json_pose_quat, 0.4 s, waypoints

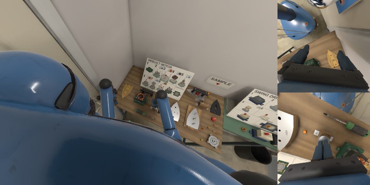R 407 4 88, 0 -1 -100, -56 83 -1, 8. L 298 351 156, 1 0 -100, 61 79 0, 94. Base. Camera 88 26 903, 41 19 -89, 42 -91 0
{"right": {"position": [0.407, 0.004, 0.088], "rotation": [0.001, 0.293, -0.956, 0.003], "gripper": 0.008}, "left": {"position": [0.298, 0.351, 0.156], "rotation": [0.003, 0.323, 0.946, 0.000], "gripper": 0.094}, "base": [0.000, 0.000, 0.000]}

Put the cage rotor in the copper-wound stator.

{"right": {"position": [0.408, 0.007, 0.149], "gripper": 0.000}}
